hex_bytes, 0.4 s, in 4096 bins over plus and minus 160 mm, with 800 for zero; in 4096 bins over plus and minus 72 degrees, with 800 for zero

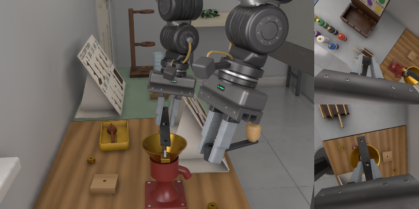R 10 388 843, -18 97 -16, -98 -19 -5, 24. L 80 302 532, -32 94 -15, -42 0 91, 23. Base. Camera 618, -1 38 93, 100 3 0

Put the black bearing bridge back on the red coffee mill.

7EF7D98C880880B804FFD800800800800800800FFF800800800
